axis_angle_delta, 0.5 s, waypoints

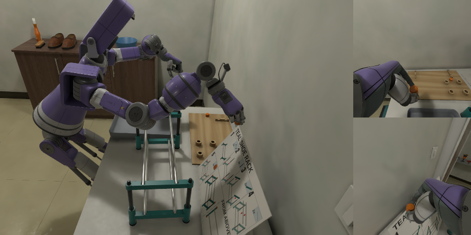R 675 -450 334, 44 14 -89, 29 -96 0, 10, tips 15 29 124, 16 63 126, 7 45 63, -10 42 56. L 501 37 288, 8 -45 -89, -98 -20 1, 9, tips 16 -30 124, 15 -63 125, 7 -45 63, -10 -43 56. Base. Camera 330 -1155 830, 13 82 -56, 99 -12 4

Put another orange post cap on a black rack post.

right position: 0.0 0.0 0.0; rotation: -0.80 0.12 -0.59 0.1; gripper: 0.0; thumb: 0.1 0.9 -0.3; index: 0.2 -1.0 -0.3; middle: 0.0 0.0 0.0; ring: 0.0 0.0 0.1
left position: 0.0 0.0 0.0; rotation: -0.38 -0.91 0.13 0.1; gripper: 0.0; thumb: 0.1 -1.0 -0.3; index: 0.2 1.0 -0.3; middle: 0.0 0.0 0.0; ring: 0.0 0.0 0.0
base: 0.7 -5.8 -14.2
